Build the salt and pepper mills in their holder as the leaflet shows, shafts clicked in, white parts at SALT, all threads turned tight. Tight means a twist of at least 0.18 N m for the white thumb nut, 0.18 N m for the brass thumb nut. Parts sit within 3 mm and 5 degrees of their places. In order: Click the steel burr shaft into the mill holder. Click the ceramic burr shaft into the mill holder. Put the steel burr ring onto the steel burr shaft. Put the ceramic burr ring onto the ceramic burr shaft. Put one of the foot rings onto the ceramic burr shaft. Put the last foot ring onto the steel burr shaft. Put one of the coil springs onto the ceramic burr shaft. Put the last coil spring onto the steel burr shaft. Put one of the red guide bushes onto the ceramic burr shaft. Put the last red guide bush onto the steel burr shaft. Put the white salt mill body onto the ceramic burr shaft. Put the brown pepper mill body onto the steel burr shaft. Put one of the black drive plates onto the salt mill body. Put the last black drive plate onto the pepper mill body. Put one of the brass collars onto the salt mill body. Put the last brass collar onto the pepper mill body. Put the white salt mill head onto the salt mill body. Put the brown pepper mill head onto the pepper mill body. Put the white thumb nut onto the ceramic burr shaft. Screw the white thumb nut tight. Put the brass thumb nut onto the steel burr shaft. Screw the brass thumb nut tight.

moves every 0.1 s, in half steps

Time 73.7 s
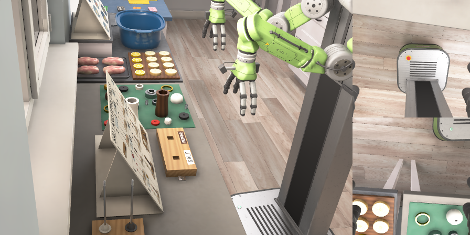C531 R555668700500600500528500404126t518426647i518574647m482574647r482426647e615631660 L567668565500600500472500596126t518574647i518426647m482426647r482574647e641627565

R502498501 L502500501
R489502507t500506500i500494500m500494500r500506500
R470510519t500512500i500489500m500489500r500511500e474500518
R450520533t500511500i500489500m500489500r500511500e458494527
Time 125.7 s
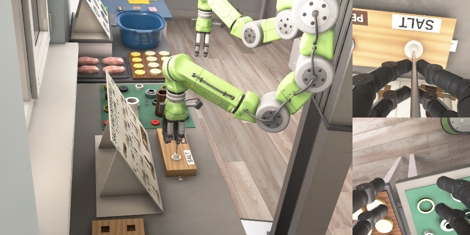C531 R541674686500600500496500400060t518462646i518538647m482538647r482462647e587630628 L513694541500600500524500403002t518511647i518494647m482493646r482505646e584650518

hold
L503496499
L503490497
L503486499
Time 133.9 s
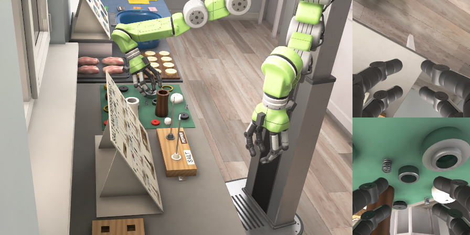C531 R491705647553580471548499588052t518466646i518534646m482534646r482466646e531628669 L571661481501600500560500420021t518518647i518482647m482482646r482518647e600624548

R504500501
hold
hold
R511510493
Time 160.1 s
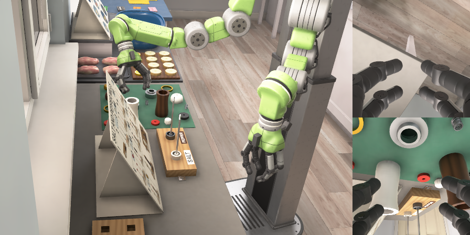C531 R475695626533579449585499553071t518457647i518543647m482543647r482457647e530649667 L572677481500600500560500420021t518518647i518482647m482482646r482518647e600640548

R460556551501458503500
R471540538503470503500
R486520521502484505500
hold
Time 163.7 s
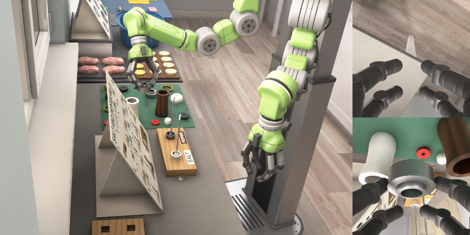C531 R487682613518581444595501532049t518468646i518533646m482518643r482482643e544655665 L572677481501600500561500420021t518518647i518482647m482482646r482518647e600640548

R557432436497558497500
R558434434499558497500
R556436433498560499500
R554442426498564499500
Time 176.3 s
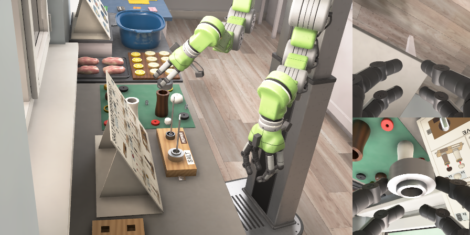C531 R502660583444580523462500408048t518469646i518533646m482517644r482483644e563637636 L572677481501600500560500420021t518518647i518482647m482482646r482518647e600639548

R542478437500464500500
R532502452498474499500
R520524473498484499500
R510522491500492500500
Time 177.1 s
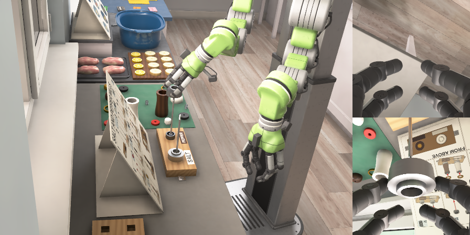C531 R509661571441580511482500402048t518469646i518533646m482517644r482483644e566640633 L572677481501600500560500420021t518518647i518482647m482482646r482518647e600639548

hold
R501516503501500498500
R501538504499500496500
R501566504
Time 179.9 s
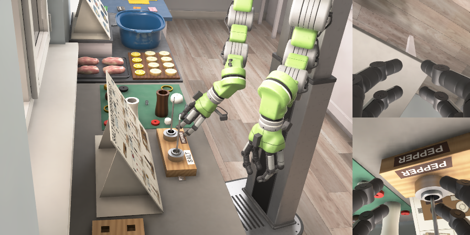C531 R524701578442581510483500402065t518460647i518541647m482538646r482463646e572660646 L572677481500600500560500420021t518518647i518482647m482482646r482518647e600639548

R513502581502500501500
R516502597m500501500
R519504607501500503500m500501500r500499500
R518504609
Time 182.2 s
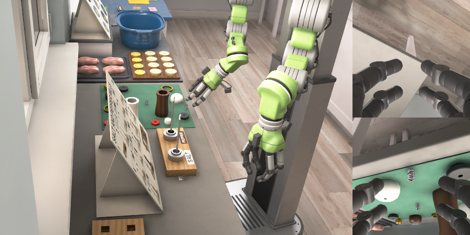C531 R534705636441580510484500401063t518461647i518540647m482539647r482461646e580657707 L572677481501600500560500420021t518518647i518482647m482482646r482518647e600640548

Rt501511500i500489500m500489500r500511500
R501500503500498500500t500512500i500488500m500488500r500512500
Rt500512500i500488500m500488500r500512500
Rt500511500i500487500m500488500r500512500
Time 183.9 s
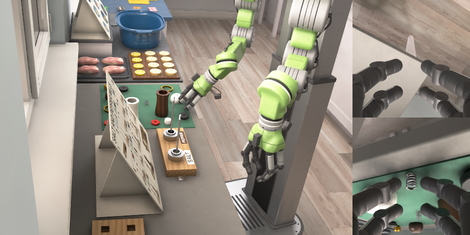C531 R525713638441580510484500401021t518481646i518519646m482519647r482481646e588660705 L572677481501600500560500420021t518518647i518482647m482482646r482518647e600640548

Rt500504500i500495500m500495500r500505500
Rt500505500i500494500m500494500r500505500
Rt500505500i500495500m500495500r500505500
Rt500505500i500495500m500495500r500505500
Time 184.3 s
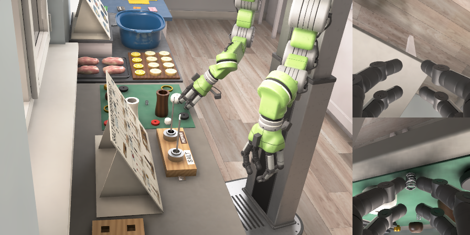C531 R525713638441580510484500401010t518487647i518513647m482512647r482487647e588660705 L572677481501600500560500420021t518518647i518482647m482482646r482518647e600640548

Rt500499500i500499499m500494500r500505500
Rt500499500m500495500r500505500
Rm500495500r500505500
Rt500502499i500498499m500499499r500501499
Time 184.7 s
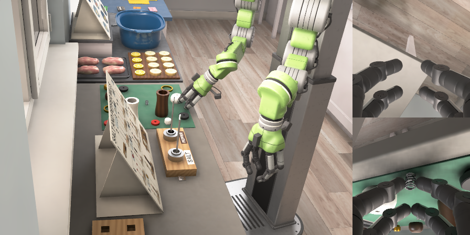C531 R525713638441580510484500401011t518486647i518513647m482507647r482492647e588660705 L572677481501600500560500420021t518518647i518482647m482482646r482518647e600640548

Rt500506498i500493498m500494497r500505497
Rt500507497i500491497m500493496r500507496
R500496500t500506498
R499476496
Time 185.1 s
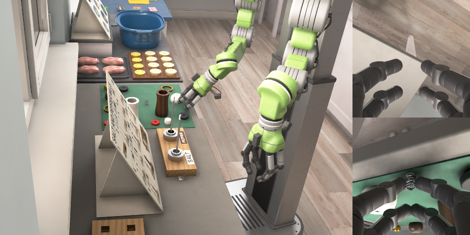C531 R525713638441580510484500401008t518488646i518512647m482505646r482493646e588660704 L572677481501600500560500420021t518518647i518482647m482482646r482518647e600640548

R498454487e493504489
R497436463500498500500e483512466
R495428438
R493428419500496500500
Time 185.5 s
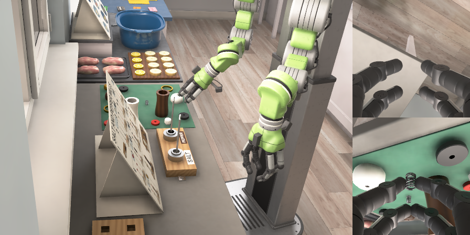C531 R525703632441580509485500401008t518488647i518512647m482505646r482493646e584662697 L572676481500600500561500420021t518518647i518482647m482482646r482518647e600640548

R492434412
R490436409500496500500
R490436411500496500500e473484405 Le500502500
R490434411500496500500
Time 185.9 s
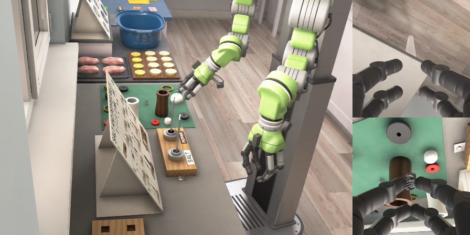C531 R522687611440580507488501401008t518488647i518512647m482505646r482493646e578661677 L572677481501600500560500420021t518518647i518482647m482482646r482518647e600640548

R492436412497496501500
R492436412497494501500
R492436412
R492438410500496500500
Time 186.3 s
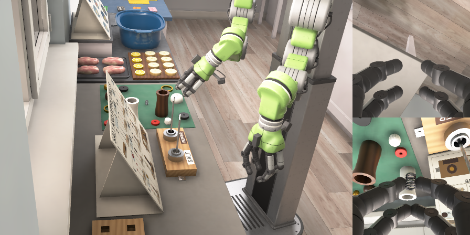C531 R520674592440580506491500400008t518488647i518512647m482505646r482493646e573655657 L572677481501600500560500420021t518518647i518482647m482482646r482518647e600640548

R493442408500494500500
R492448406498494499500
R491454403498494499500
R490462399498494499500
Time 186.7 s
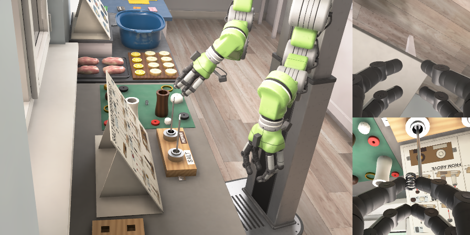C531 R517663571440580504494501400008t518488647i518512647m482505646r482493646e569646636 L572677481501600500560500420021t518518647i518482647m482482646r482518647e600640548

R490470399497494501500
R491480407497494501500
R493490421496494501500
R495496438
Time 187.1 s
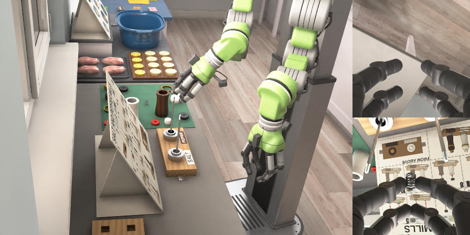C531 R515659553440580503497502400008t518488647i518512647m482505646r482493646e566639619 L572677481501600500560500420021t518518647i518482647m482482646r482518647e600640548

R496504454498496499500
R498516465498496499500
R498526471497496501500
R500522483
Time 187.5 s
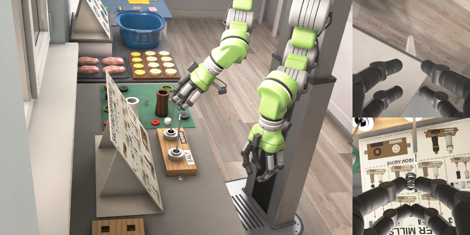C531 R514661542440580501499501400008t518488647i518512647m482505646r482493646e565636613 L572677481501600500560500420021t518518647i518482647m482482646r482518647e600640548

hold
hold
hold
hold
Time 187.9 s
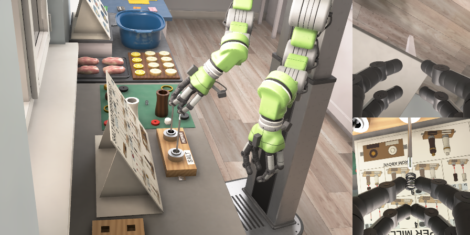C531 R514662541440580500499500400008t518488647i518512647m482505646r482493646e565637613 L572677481500600500560500420021t518518647i518482647m482482646r482518647e600640548

hold
R501508503
R503516503
R505522504
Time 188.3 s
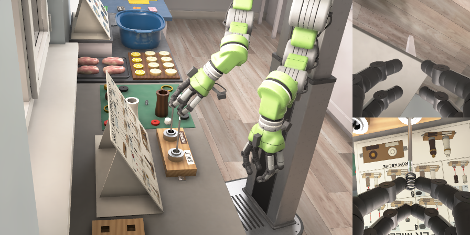C531 R514664541440580500500500400008t518488647i518512647m482505646r482493646e565638613 L572677481501600500560500420021t518518647i518482647m482482646r482518647e600640548

R503528503
R501548503
R501570503
R501586503
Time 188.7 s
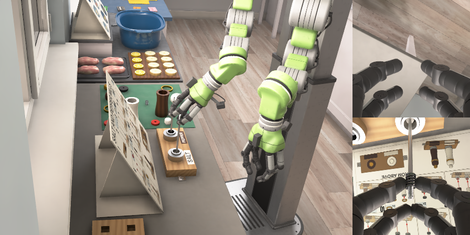C531 R514672541440580501499500400008t518488647i518512647m482505646r482493646e566643614 L572677481500600500560500420021t518518647i518482647m482482646r482518647e600640548

R501592504
R501594504
R501588503
R501568503
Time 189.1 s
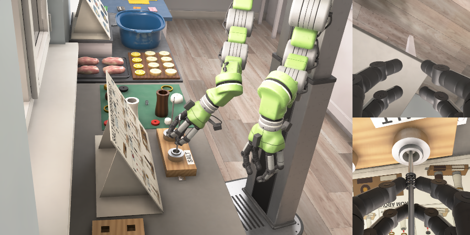C531 R514692541440580501499501400008t518488647i518512647m482505646r482493646e566649616 L572677481500600500560500420021t518518647i518482647m482482646r482518647e600640548

R501546504
R501522504
R501506503
hold
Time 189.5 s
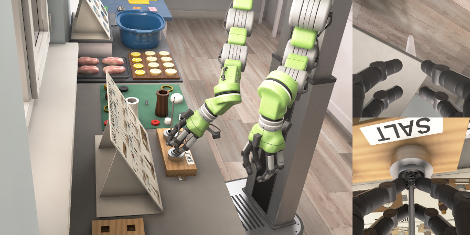C531 R514700541439580500499500400008t518488646i518512647m482505646r482493646e566651617 L572677481500600500560500420021t518518647i518482647m482482646r482518647e600640548

hold
Rt500504499i500494498m500495498r500504498
Rt500501499i500498499m500498499r500502499
R501500503500498500500t500499500i500501500m500501500r500499500
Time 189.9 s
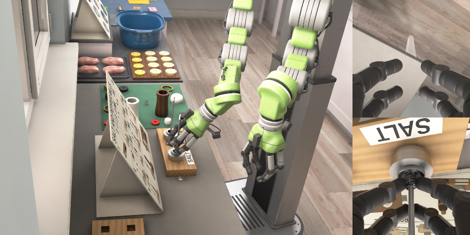C531 R514700541440580500500500400009t518488646i518512647m482506646r482492646e566651617 L572677481500600500560500420021t518518647i518482647m482482646r482518647e600640548

R499496502t500499500i500501500m500502500r500499500
R499470504t500498500i500502500m500502500r500498500
R501438504500502500500t500497500i500503500m500503500r500497500
R501408503t500494500i500506500m500507500r500492500
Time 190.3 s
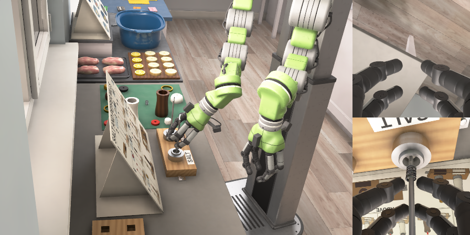C531 R514694541440580500500500400013t518485646i518514647m482508646r482491646e566650617 L572677481501600500560500420021t518518647i518482647m482482646r482518647e600640548

R501390503t500491500i500509500m500514500r500488500
R501382503t500494500i500507500r500489501
R501386504500498500500
R492402523500490500500m500505501
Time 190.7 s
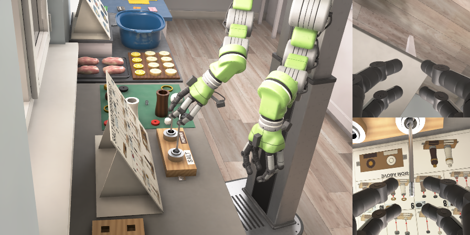C531 R514669541440580498502499400029t518478647i518522647m482521646r482479647e566643615 L572677481500600500560500420021t518518647i518482647m482482646r482518647e600640548

R482424544500478500500r500498500
R474456561502468501500
R468482571502464501500
R467498573502462501500
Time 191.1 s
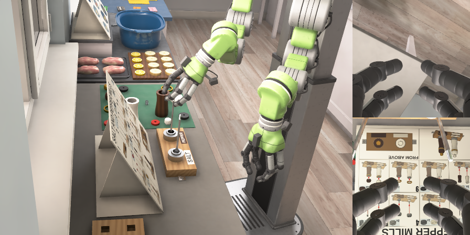C531 R508661554442580484525499403029t518478647i518522647m482523647r482478647e564647626 L572677481500600500560500420021t518518647i518482647m482482646r482518647e600640548

R467500573500462500500
R468498571500462500500
R470498572502462501500
R470500572502462501500
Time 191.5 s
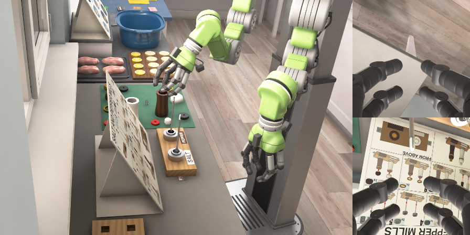C531 R502661568449580469552500414029t518478647i518522647m482523647r482477647e563654642 L572677481500600500561500420021t518518647i518482647m482482646r482518647e600640548

R467500573500462500500
R467500573500462500500
R468498571500462500500
R468498569500462500500
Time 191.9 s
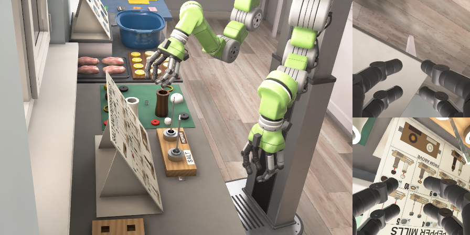C531 R496661581458580457571499430029t518478647i518522647m482523647r482477647e562658655 L572677481500600500560500420021t518518647i518482647m482482646r482518647e600640548

R468500569500460500500
R468502571502460501500
R468504571502462501500
R472510573500462500500
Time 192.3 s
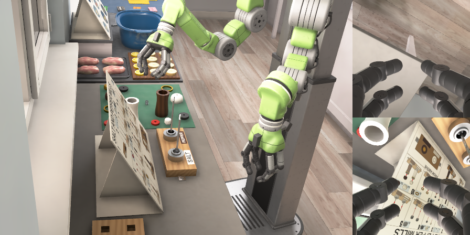C531 R490661595472580447588500453029t518478647i518522647m482523647r482477647e560658661 L572677481500600500560500420021t518518647i518482647m482482646r482518647e600640548

R473516573500460500500
R476524572500460500500
R478530573500462500500
R482540574502462501500
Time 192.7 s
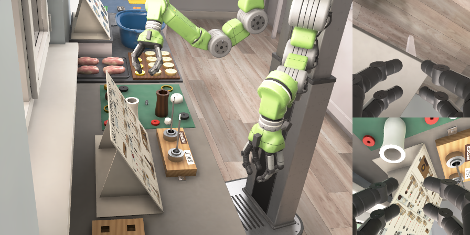C531 R485667612491580440599499484029t518478647i518522647m482523647r482477647e556656666 L572677481500600500560500420021t518518647i518482647m482482646r482518647e600640548

R484548573501460503500
R490562575502460501500
R494574576500462500500
R499582574500462500500
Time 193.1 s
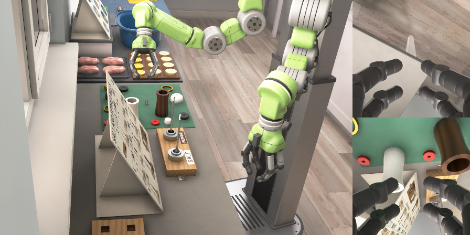C531 R483681627508579440599499512029t518478647i518522647m482523647r482477647e552655669 L572677481500600500560500420021t518518647i518482647m482482646r482518647e600640548

R501586573502462501500
R502588571502464501500
R503586569501466503500
R503570556501472503500
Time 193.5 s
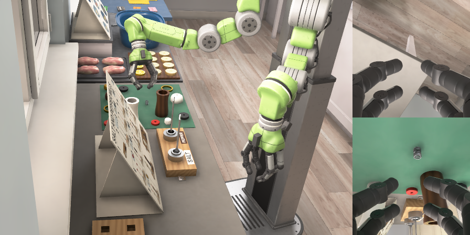C531 R484700642523579444593500537029t518478647i518522647m482523647r482477647e547654673 L572677481500600500560500420021t518518647i518482647m482482646r482518647e600640548

R502550541502478501500
R503524522502488501500
R503506510
hold
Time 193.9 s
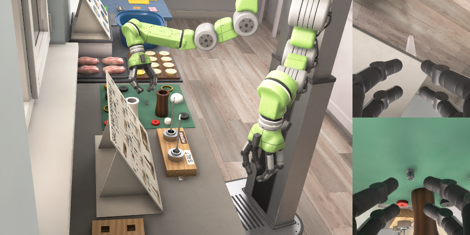C531 R484705646527580446590500544029t518478647i518522647m482523647r482477647e544653674 L572677481501600500560500420021t518518647i518482647m482482646r482518647e600640548

hold
hold
R500500500
R503506492
R509518482
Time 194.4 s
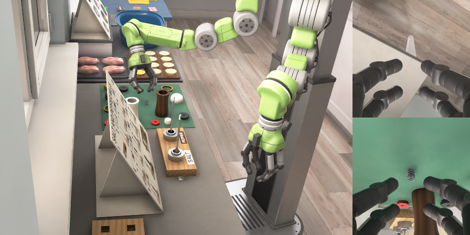C531 R484705645527580446590500544029t518478647i518522647m482523647r482477647e545654674 L572677481501600500560500420021t518518647i518482647m482482646r482518647e600640548

R516528474
R518532468
R515528471
R511522481
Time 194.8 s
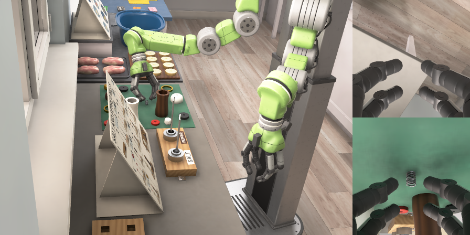C531 R487711639527580446590499544029t518478647i518522647m482523647r482477647e547658672 L572677481501600500560500420021t518518647i518482647m482482646r482518647e600640548

R507512492
hold
R502500501
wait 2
Rt500505500i500495500m500494500r500505500
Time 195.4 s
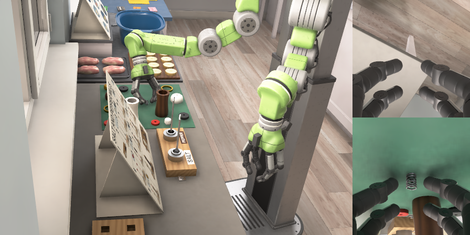C531 R488713637527580446590500544029t518478647i518522647m482523647r482477647e548658671 L572677481501600500560500420021t518518647i518482647m482482646r482518647e600640548

hold
Rt500505500i500495500m500494500
Rt500505500i500495500m500494500r500505500
Rt500505500i500495500m500494500r500505500
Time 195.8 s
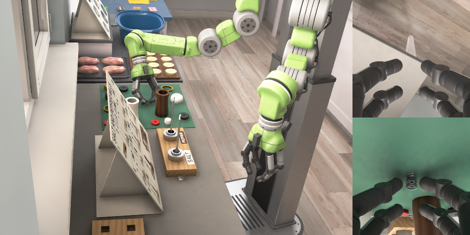C531 R488713637527580446590500544018t518484647i518517647m482516647r482482647e548658671 L572677481501600500560500420021t518518647i518482647m482482646r482518647e600640548

Rt500505500i500495500m500494500r500505500
Rt500505500i500495500m500494500r500505500
Rt500505500i500495500m500494500r500505500
Rt501500500i500499500m500494500r500505500
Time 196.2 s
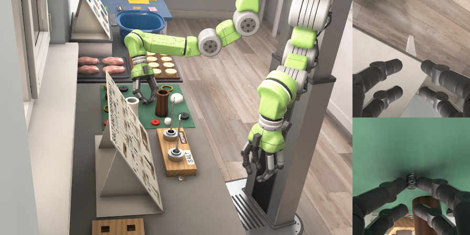C531 R488713637527580446590500544010t518488647i518514647m482510647r482488647e548658671 L572677481501600500560500420021t518518647i518482647m482482646r482518647e600640548

Ri500500499m500495499r500505500
Rr500505500
Rt500502499i500497499r500503500
Rt500506498i500492497m500494497r500505497
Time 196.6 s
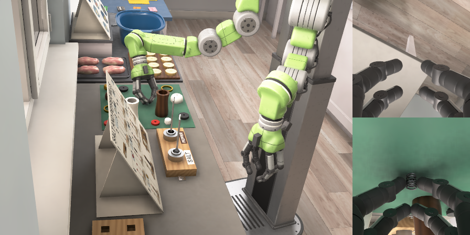C531 R488713637527580446590500544011t519487647i518514647m482506647r482492647e548658671 L572677481501600500560500420021t518518647i518482647m482482646r482518647e600640548

Rt500507497i500490497m500491496r500507496
R502484501
R503456499499502502500
R505424493499508502500
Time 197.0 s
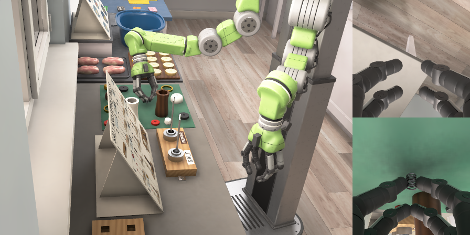C531 R488709637526580446590500543008t519489646i518513647m482505646r482493646e549658671 L572677481501600500560500420021t518518647i518482647m482482646r482518647e600640548

R507402486500516500500
R512394472501526498500
R518396462501536498500
R522404451498546499500
